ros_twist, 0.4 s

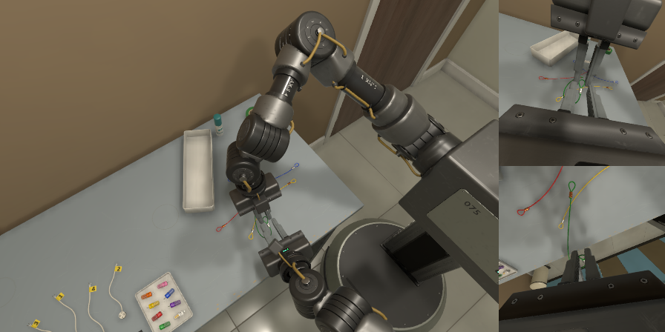R 484 -342 138, -6 32 -95, -98 16 11, 12. L 488 -311 140, -19 -86 -47, -98 16 11, 20. Camera 668 -127 920, -27 -40 -88, -82 57 -1

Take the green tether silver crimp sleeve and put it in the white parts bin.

right_twist: {linear: {x: 0.000, y: -0.011, z: 0.001}, angular: {x: 0.00, y: 0.00, z: 0.00}}
right_gripper: {position: 0.000}
left_twist: {linear: {x: 0.032, y: 0.144, z: 0.080}, angular: {x: 0.00, y: 0.00, z: 0.00}}
left_gripper: {position: 0.060}
